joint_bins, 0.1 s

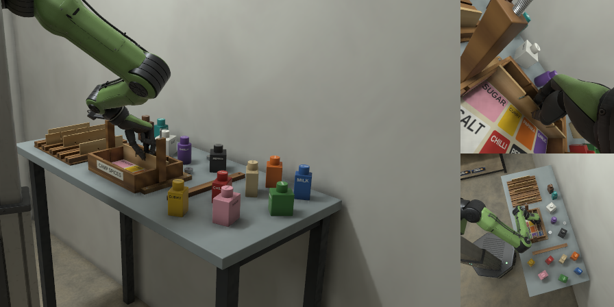R joints -37 50 116 -91 88, 210 -478 57, -30 -17 -94, 39 -92 4, 0, tips 13 40 123, 24 54 125, 4 54 125, -10 43 55. Torso joints 859. Base. Camera -1227 -124 557, 87 -39 -32, -40 -92 4

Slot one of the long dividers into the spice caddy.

127 129 130 126 129 11 128 127 128 129 129 128 128 130 127 128 128 128 128 128 128 128
